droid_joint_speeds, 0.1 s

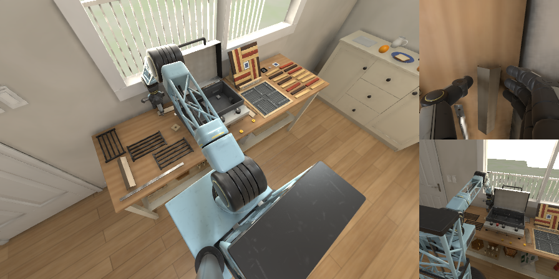R joints 5 67 5 67 -6 42 8, 911 -40 41, 6 0 -100, 99 -14 6, 68, tips 0 -47 176, 30 44 178, 0 44 178, -30 44 178. Torso joints 597. Base. Camera -5 162 954, 42 -32 -85, -60 -80 0

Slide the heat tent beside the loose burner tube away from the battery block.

[-0.01, 0.06, -0.01, -0.01, 0.00, -0.06, 0.01, 0.55, 0.000, 0.000, 0.000, 0.000, 0.000, 0.000, 0.000, 0.000, 0.000, 0.000, 0.000, 0.000, 0.000, 0.000, 0.000, 0.00]
